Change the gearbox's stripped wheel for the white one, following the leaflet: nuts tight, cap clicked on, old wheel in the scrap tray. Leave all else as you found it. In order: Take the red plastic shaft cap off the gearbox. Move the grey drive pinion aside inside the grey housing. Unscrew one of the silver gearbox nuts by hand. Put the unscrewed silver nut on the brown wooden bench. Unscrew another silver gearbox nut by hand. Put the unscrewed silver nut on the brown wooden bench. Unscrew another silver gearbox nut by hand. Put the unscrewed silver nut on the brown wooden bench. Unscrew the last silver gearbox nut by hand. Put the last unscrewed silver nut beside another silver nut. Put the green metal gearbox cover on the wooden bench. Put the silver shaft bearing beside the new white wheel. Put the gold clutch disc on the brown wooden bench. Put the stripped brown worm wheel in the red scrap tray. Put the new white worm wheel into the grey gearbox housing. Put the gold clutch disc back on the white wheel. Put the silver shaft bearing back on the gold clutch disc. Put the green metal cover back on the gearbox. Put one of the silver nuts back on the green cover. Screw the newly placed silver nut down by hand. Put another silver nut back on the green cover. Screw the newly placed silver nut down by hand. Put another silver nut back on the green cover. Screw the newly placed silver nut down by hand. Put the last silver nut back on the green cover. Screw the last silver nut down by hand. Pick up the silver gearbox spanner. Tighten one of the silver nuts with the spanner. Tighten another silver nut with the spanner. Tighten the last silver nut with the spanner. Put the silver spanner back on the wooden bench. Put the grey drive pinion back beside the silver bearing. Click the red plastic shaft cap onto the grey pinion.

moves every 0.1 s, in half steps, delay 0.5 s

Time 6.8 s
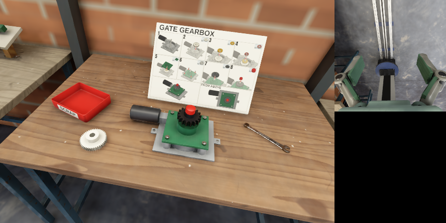C543 R515565157500600500484500401096e492515163

hold
R500494500
R500480500e500480500
R500462500e500462500
R500444500e501446497
R500438500e500438500
R500440500e500440500
R500450500e499448498
R500468500
R500486500
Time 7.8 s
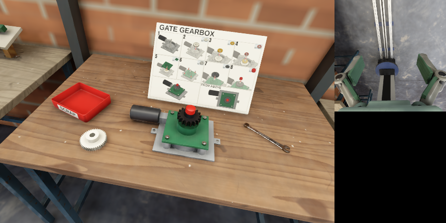C543 R515560157500600500484500401096e492510163

hold
hold
hold
B503500504
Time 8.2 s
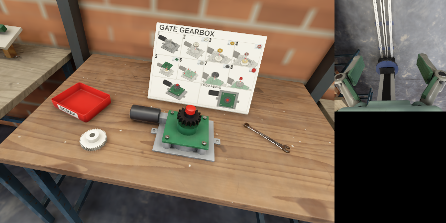C543 R515552157500600500484500401096e492502163

B509500512
B517500522
B524500532
B531499541
B538498549
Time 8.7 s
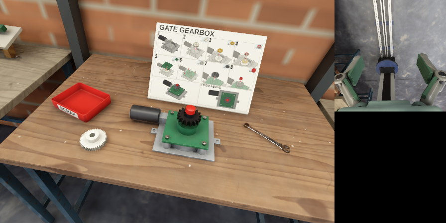C543 R515551157500600500484500401096e493501164

B545496556
B551494563
B556491569
B560487574
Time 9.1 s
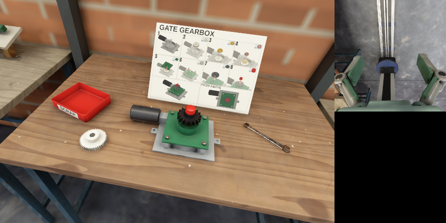C543 R527551173500600500492500400096e506501181

B563482578
B565478580
B565474582
B564470583
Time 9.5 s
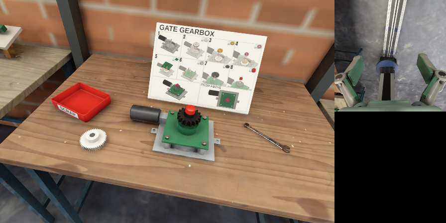C543 R551551210500600500509500400096e530501216

B561467582
B557464580
B551462577
B546462573
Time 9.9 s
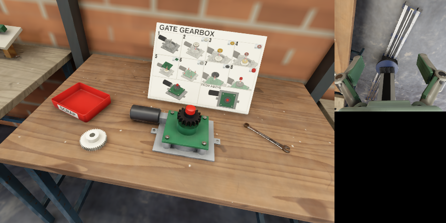C543 R573551260500600500532500405096e552501261

B540463567
B534464561
B529468554
B523472547
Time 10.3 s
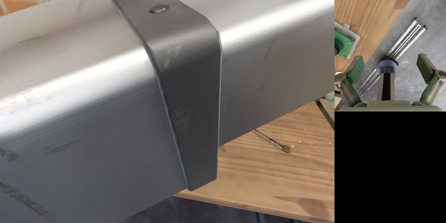C543 R583552310500600500554500416096e562501304

B517477538
B512482529
B508488520
B504494511
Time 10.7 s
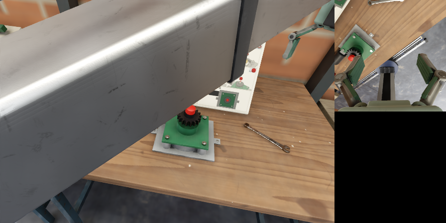C543 R582551345500600500569500428096e562501333

hold
hold
hold
hold
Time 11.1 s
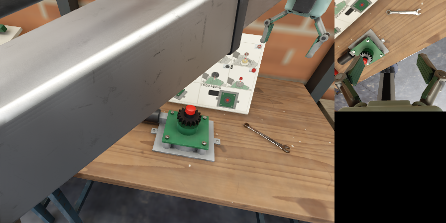C543 R577552362500600500576500435096e559501346

hold
R477508492500496500464
R451518483500490500500
R415538469500480500500
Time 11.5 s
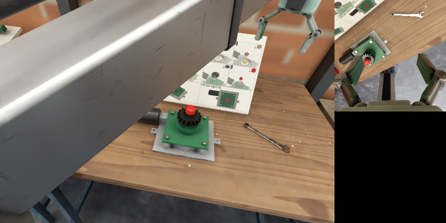C543 R576551364500600500577500436096e558501347

R388558458500472500500
R372574452500464500500
R364584448500458500500
R364588448500454500500
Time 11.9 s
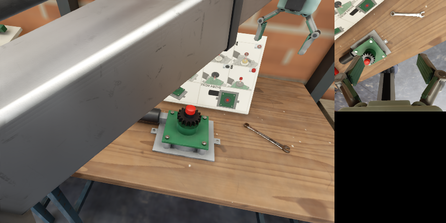C543 R573553363500600500578500438088e556502346

R363590449500454500500
R365590450500456500500
R371590451500462500500
R393582458500470500500
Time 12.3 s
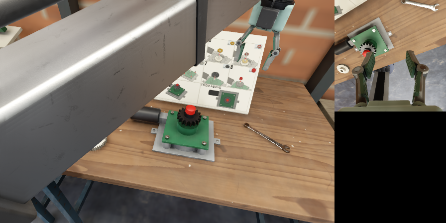C543 R554563356500600500588500453060e538512338

R418568469498478501500
R450544481498486501500
hold
hold
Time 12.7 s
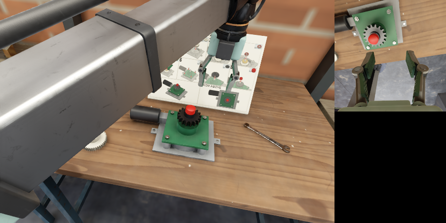C543 R530579347501600500597499478060e517525329

hold
R500502500
hold
hold
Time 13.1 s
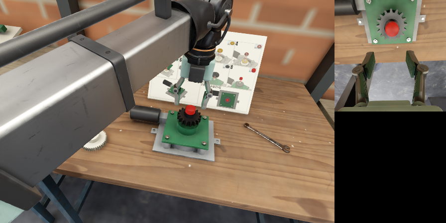C543 R522586344500600500599499486060e507533325

R509506520501500502488
R516512540
R523528554500502500500
R523544554
R517554539
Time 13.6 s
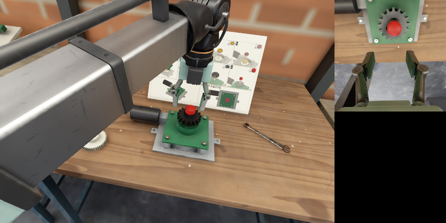C543 R522587344500600500599500486060e507533325

R509554520
R503542508
R501528502502500499460
R500516500502500499460
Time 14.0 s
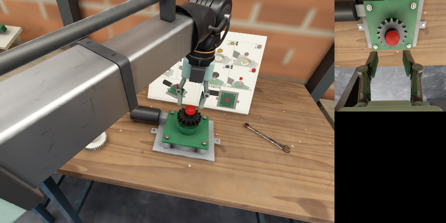C543 R525591352500600500599500485048e510536331

R500506500500500500460
R500502500500500500461
hold
hold
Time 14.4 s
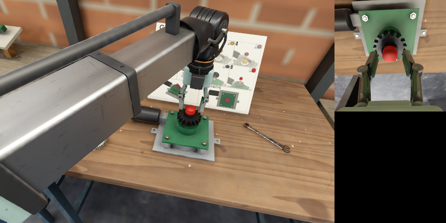C543 R526598354500600500599500485046e511543334

R500498500
R500488500
R500476500
R500464500
R496462498
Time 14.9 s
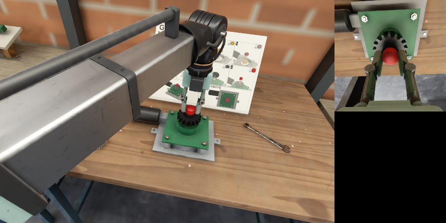C543 R526598354500600500599500485029e511543334

R478472489
R451482478
R412506461
R381528448
R361550440
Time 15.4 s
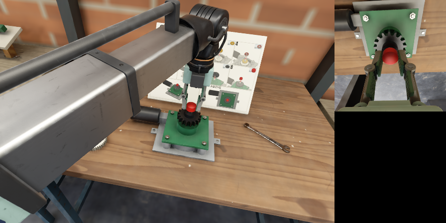C543 R526594354500600500599500485029e511539334

R356562437
R356570437
R357578438
R360584439
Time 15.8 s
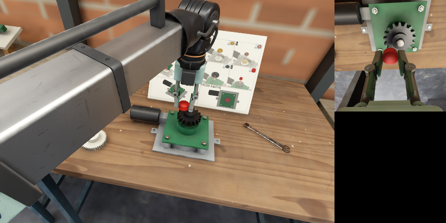C543 R515593349500600500599499485029e500539329

R367592441
R390596450
R415594462
R448580478
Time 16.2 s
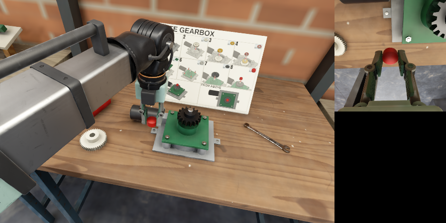C543 R489606338501600500599499485029e479548318

R473562489
R489542495
R497528499
R500514500
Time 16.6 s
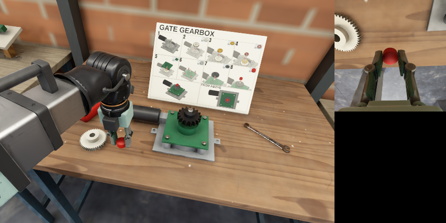C543 R471621330501600500599499485029e462561308

hold
hold
hold
R500502500500500500515
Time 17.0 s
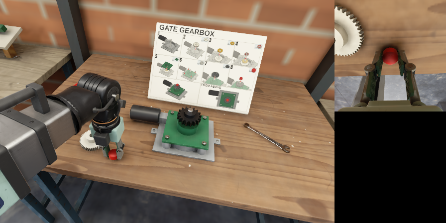C543 R469628329500600500599500485029e459568307

hold
hold
hold
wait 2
R500488500
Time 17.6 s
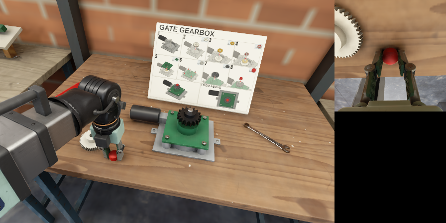C543 R469629329500600500599500485037e459568307

R500470500
R506446501500500500510
R513424505
R534408513
R559398525
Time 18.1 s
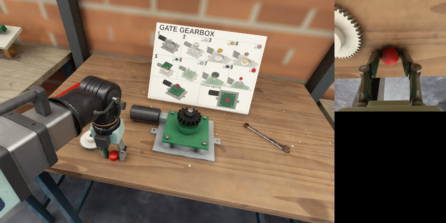C543 R469629330500600500599500485044e459568307

R585400538
R605408546
R620420553
R628432555
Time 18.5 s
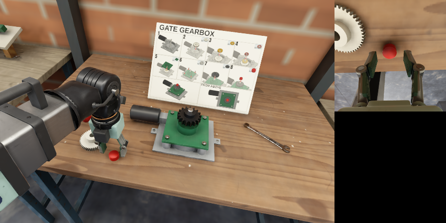C543 R471618330500600500599500485054e461560307

R635442557
R636450559
R636462559
R636472559
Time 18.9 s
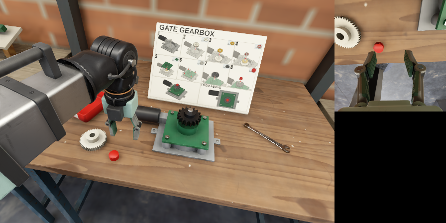C543 R483604336500600500599500485054e474547315

R621486552
R596502540
R564512526
hold
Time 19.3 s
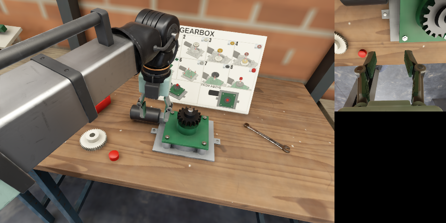C543 R507594346500600500599500485054e494540325

hold
R504502502
hold
hold
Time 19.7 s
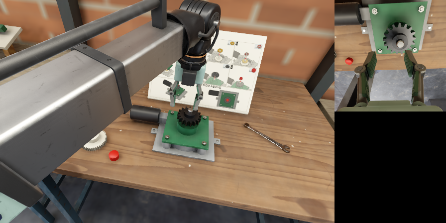C543 R523593352500600500599500485054e509539333

R500516500
R500530500
R500540500
R500540500
R500530500
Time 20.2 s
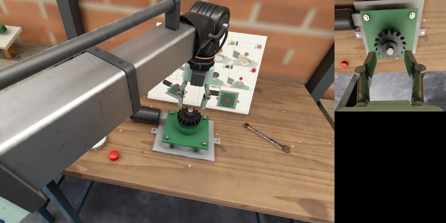C543 R526594354500600500599500485054e511540334

R500522500
hold
hold
hold
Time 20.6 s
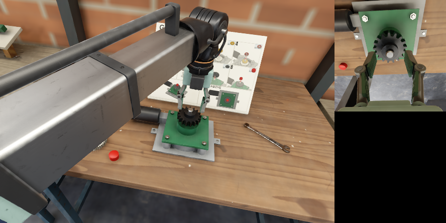C543 R526598354500600500599500485054e511544334

R500500500500500500460
R500500500500500500460
R500500500500500500460
hold
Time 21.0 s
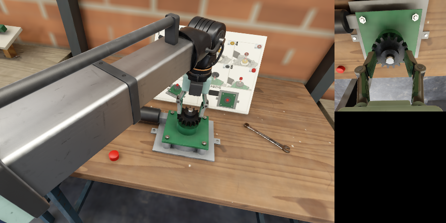C543 R526602354500600500599500485054e511546334

R500500500500500500461
hold
R500498500
R500488500
R500472500
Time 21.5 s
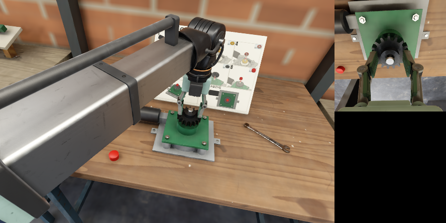C543 R526602354500600500599500485036e511546334

R500440500
R497416499
R482418495
R462436490
R425468484
R395496478
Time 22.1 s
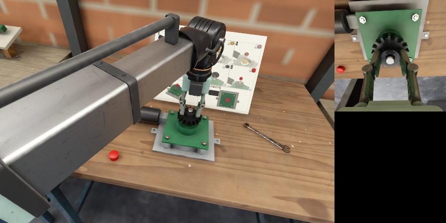C543 R526600354500600500599500485036e511544334

R374522473
R369544469
R375564470
R382582474
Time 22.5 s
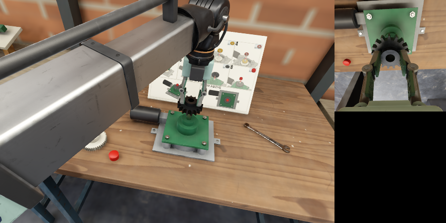C543 R521588353500600500599500485036e506534333

R399600477
R417612482
R442612487
R464602491
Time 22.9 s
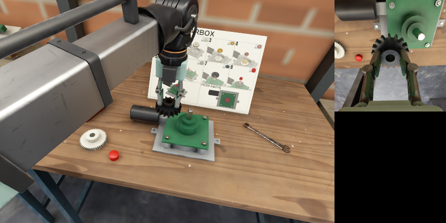C543 R503592349501600500599499485036e488540327

R482582495
R493560497
R497538499
R500524500
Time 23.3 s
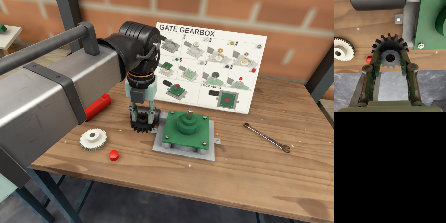C543 R486611345501600500599499485036e475555323

hold
hold
hold
R499502498500500500514
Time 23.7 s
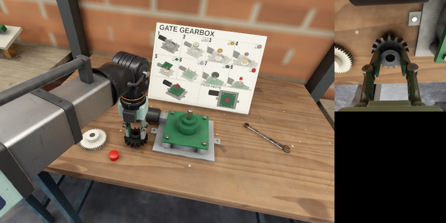C543 R484623345500600500599500485036e473565323

hold
hold
hold
R500500500
hold
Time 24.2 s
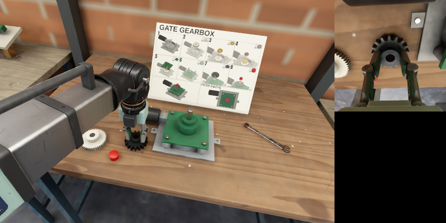C543 R484625345500600500599500485036e473566323

R501496502
R500482500
R500462500500502500473
R503434501500514500500
